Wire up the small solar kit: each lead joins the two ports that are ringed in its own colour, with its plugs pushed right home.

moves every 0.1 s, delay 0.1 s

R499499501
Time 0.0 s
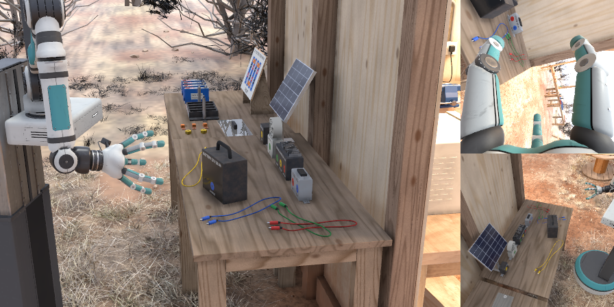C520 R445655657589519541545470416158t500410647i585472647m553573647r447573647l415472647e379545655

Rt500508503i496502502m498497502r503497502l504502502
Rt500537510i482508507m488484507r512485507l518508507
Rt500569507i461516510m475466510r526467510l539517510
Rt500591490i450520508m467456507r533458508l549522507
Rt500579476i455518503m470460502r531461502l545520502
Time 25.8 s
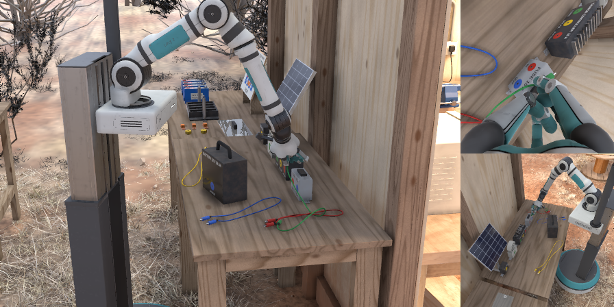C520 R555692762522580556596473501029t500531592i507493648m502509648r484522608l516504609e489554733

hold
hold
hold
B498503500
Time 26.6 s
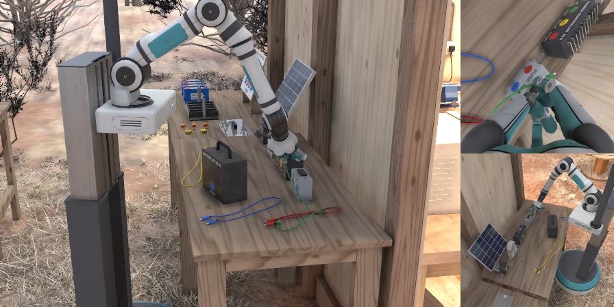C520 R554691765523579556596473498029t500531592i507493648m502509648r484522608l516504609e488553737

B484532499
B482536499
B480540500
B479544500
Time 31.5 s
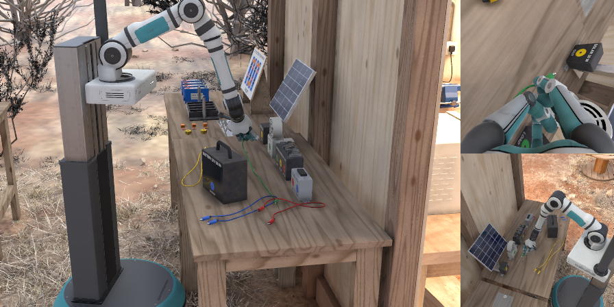C520 R515708875520581555598482490029t500531592i507493648m502509648r484522608l517504608e463563840

R498502498498528502500
R497503498499529503500
R497504497501530504500
R499505497505531503500
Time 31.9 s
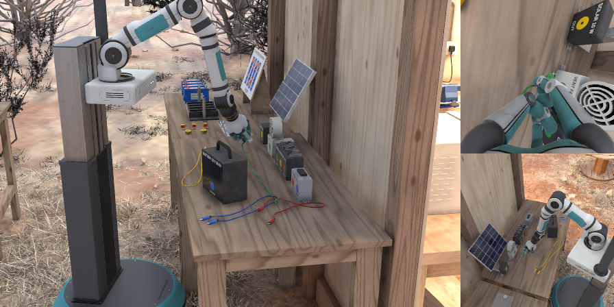C520 R516709874537583541586486452029t500531592i506493648m502509648r484522608l516504608e461560845

R500506496509531503500
R501509493514528503500
R501511492518525503500
R506510493519521502500
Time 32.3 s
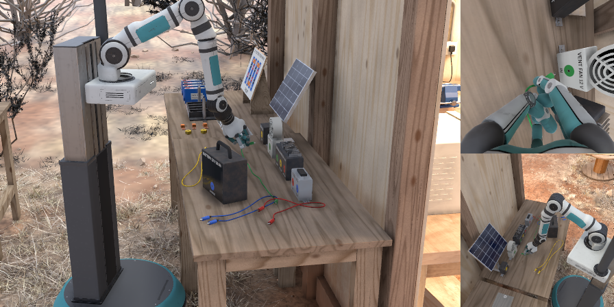C520 R516712873547581535562498421029t500531592i506493648m502509648r484522608l517504608e462563848

R511508496517515501500
R515506499511509501500
R516503501505504501500
R510500501502501500500
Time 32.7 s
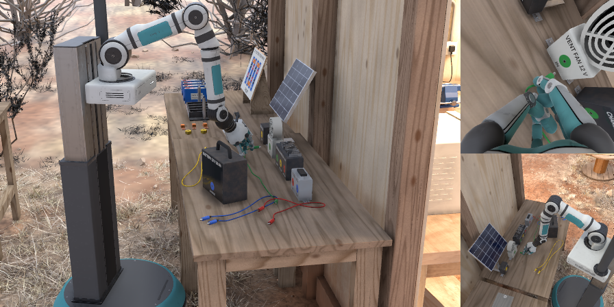C520 R522716871554573541540521411029t500531592i506493648m502509648r484522608l516504608e467570844

R503499500
hold
hold
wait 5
R503499502500500501500
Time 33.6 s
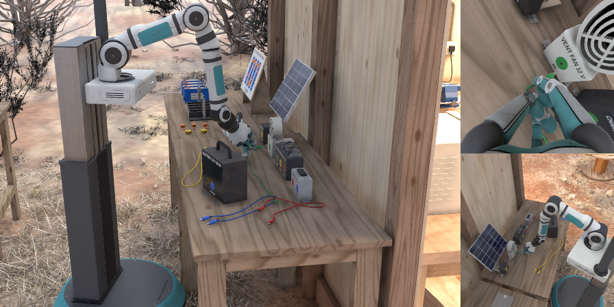C520 R524717872554573542540522411029t500531592i507493648m502509648r484522608l517504608e467572844

R506499504499501503500
R508499505499501504500
R509498504500500503500
R508499503500500502500
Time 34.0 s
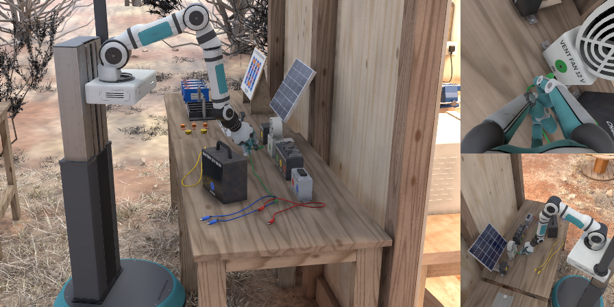C520 R527717874552575541538522410029t500531592i506493648m502509648r484522608l517504608e467571846

R507499502
R505499502500500501500
R504499501
R503498500
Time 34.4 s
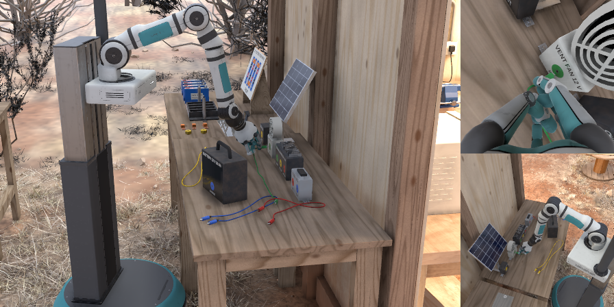C520 R530717875550577541538523410029t500531592i506493648m502509648r484522608l517504608e467572847

R503498500
R504498500500501498500
R505499500501502495500
R505499501502504492500
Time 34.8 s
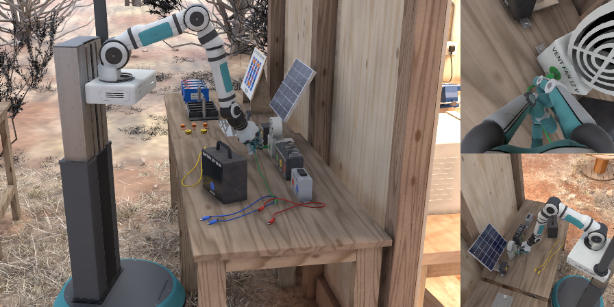C520 R532717875550576540537523410029t500531592i506493648m501509648r484522608l517504608e467572847

R505500501502505489500
R505500500501504489500
R506499499501504490500i500509499m507493500
Ri502510500m509494501
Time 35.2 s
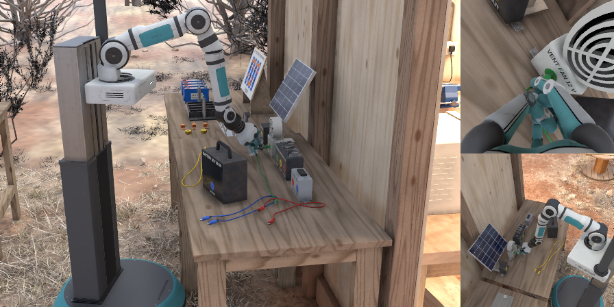C520 R534717876562568539535520409029t500531592i501491646m496508646r484522608l517504608e468576849

R504498500m511495502
Ri504510501m510494501
hold
hold
R506497500
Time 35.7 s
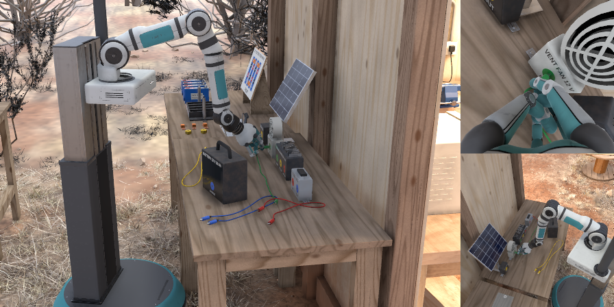C520 R534717876566565538534519408029t500531592i500491646m496508646r484522608l517504608e469577849

R507496500
R508496500
R508497500
hold
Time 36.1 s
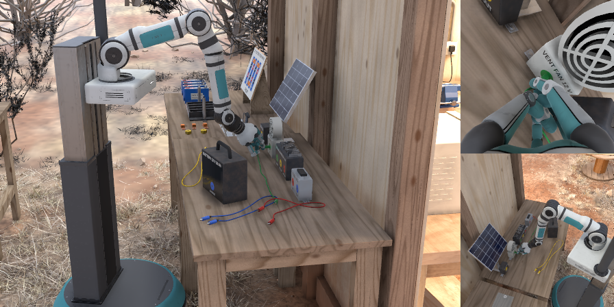C520 R535717876566565538534519408029t500531592i500490646m495508646r484522608l517504608e469577849

hold
hold
R507497500
R508497501
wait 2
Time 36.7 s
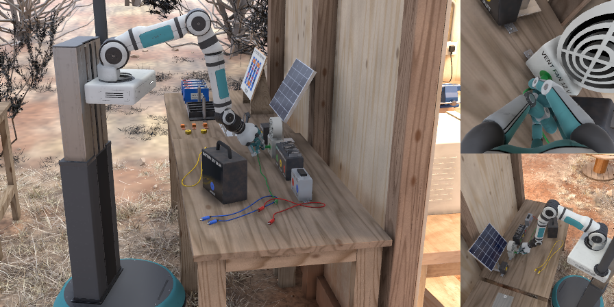C520 R536717876565565538534519408030t500531592i498490645m494507645r484522608l517504608e469577849

R503498500
R500499500
R497500500
R494500499
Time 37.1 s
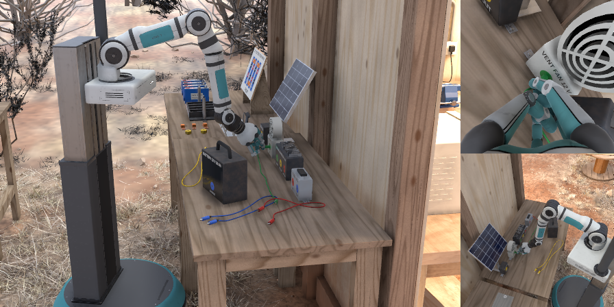C520 R535717876566565538534519408029t500531592i500490646m495508646r484522608l517504607e469577849

R493500499
R493499499
R494499499500500499500i497509498
Ri493508496m502491497
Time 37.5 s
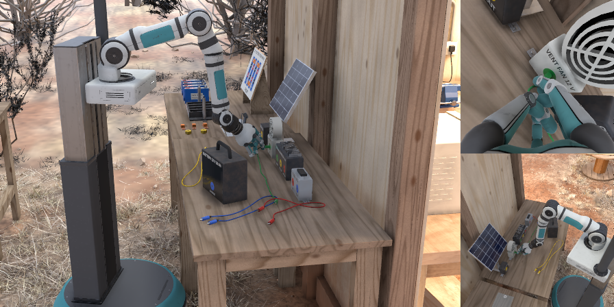C520 R533717876566565538534519408030t500531592i507492649m502510649r484522608l517504608e469577849

Ri490508495m500490496
Ri489507494m498489495
Ri506498501m505506501
Ri509500502m507505501
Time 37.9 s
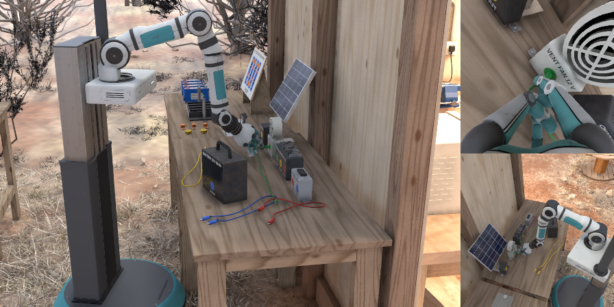C520 R533717876567564538534519408031t500531592i507493650m503511650r484522608l517504607e469577849

Ri509501501m508504501
Ri509500501m507505501l504503488
Ri508499501m506506500
Ri508498500m505507500
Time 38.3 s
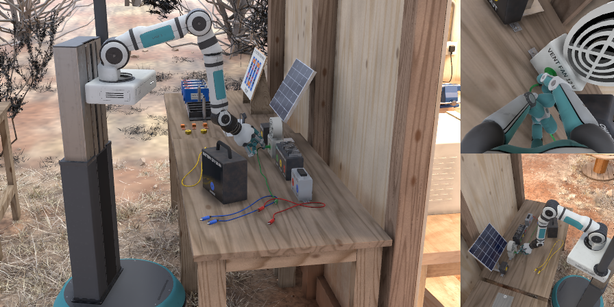C520 R532717876567564538534519408035t500531592i515494651m510515650r484522608l517504608e469577849

Ri508498500m505507500
Ri508498500m505507499
Ri508498499m505507499
Ri508498499m505506499
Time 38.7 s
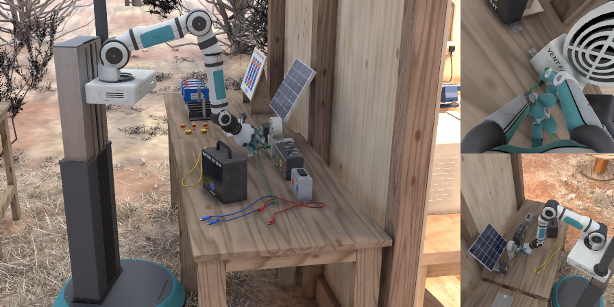C520 R532717876567564538534519408041t500531592i524491651m516522650r484522608l517504608e469577849

Ri508498499m504505498
Ri507498498m502502498
Ri504499498
R498496499i500500497m500500499
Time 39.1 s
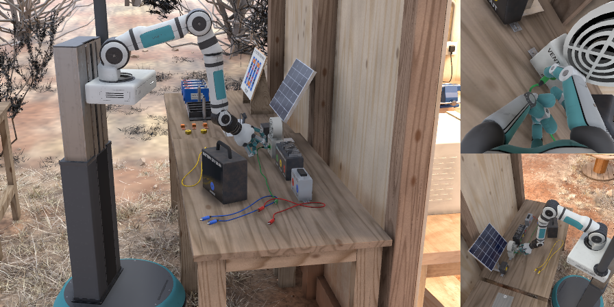C520 R532717876567564538534519408046t500531591i533489649m520528648r484522608l517504608e469577849

R494485496499499500500
R489471495495496500500
R484462504487490501500
R482460516481483500500
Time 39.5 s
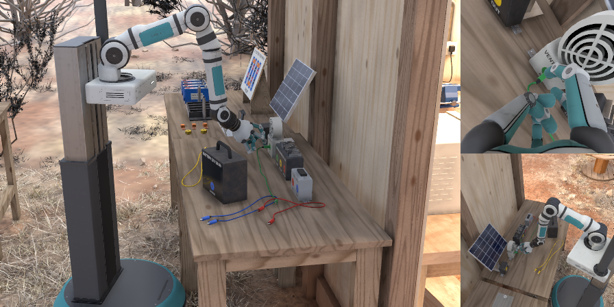C520 R531713875566565538536517408046t500532592i533489647m520528647r484522608l517504608e466570849

R482461526481476497500
R484465529485471494500
R488471525492468491500
R491478521498467490500
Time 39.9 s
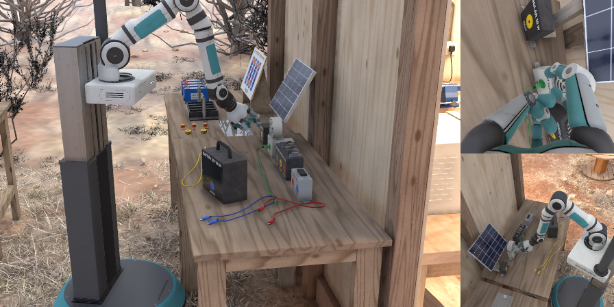C520 R523697883558572538561493421046t500531592i532489646m520528647r484522608l517504607e455553853

R493484516503469491500
R495486513506472492500
R494489509506476493500
R494493506505481494500
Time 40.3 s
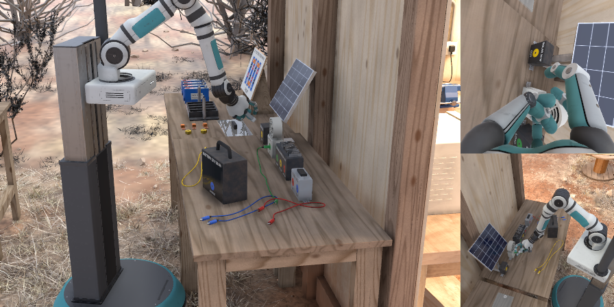C520 R519687893543565563589480460046t500532592i533489646m520528647r484522608l517504608e455552849

R496496503504489497500
hold
hold
R498499499
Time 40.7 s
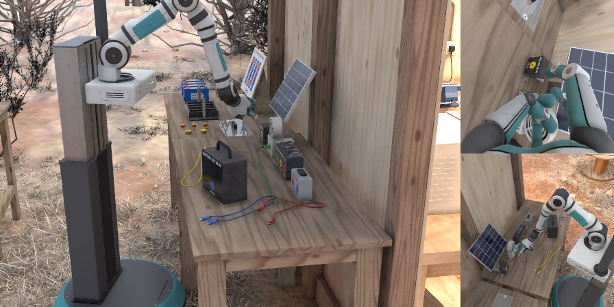C520 R518685895534559573594476476046t500531592i533489646m520528647r484522608l517504607e457554846

hold
B503495500
B507487500
B512477500
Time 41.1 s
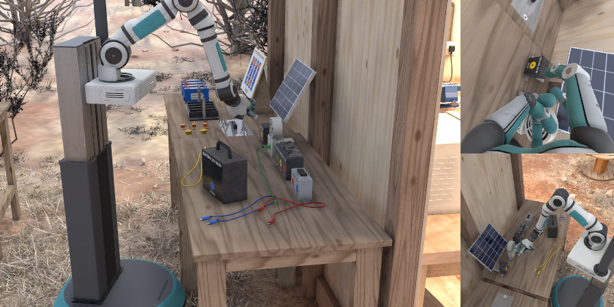C520 R518685895534559573594476476046t500531592i533489646m520528647r484522608l517504608e457554845

B517468499
B522460499
B525454500
B528449500
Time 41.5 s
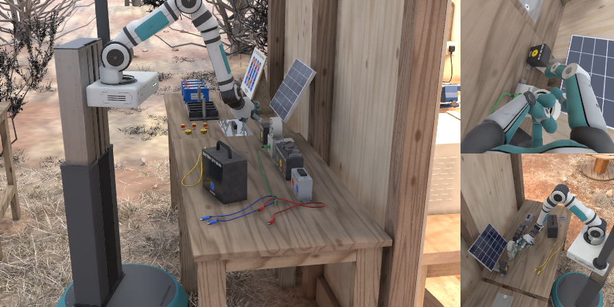C520 R523685880534559573594477475046t500531592i533489646m520528647r484522608l517504607e462554831

B530445499
B531442499
B532441499
B532442499
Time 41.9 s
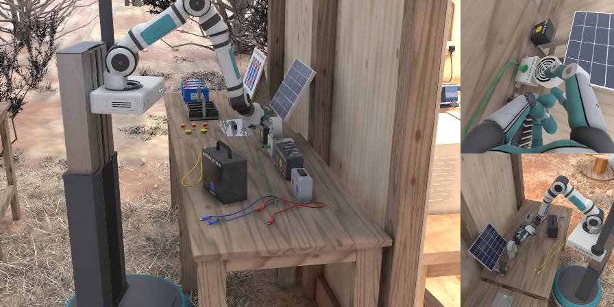C520 R533685855534559573594477475046t500531591i533489646m520528647r484522608l517504608e472554806

B530444499
R499499501 B528448500
B525453500
B522459499
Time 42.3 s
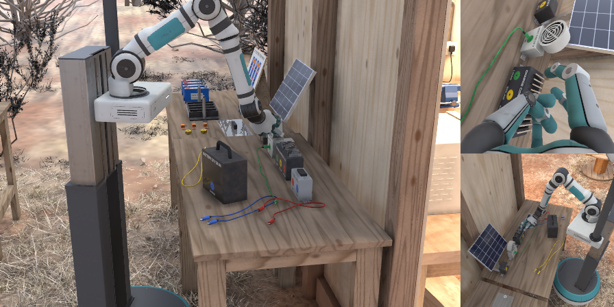C520 R542685828534559573594477475046t500531592i533489646m520528647r484522608l517504608e481554780

B518466499
B514475500
B509484500
hold
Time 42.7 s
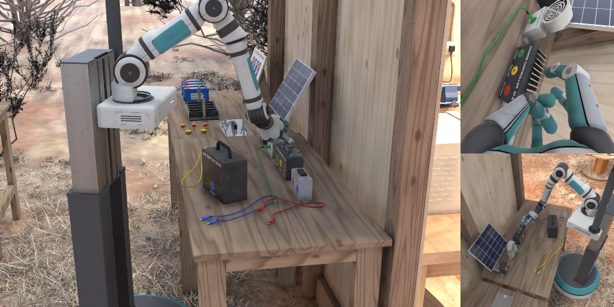C520 R548685811534559573594477475046t500531591i533489646m520528647r484522608l517504608e487554763

hold
hold
hold
hold
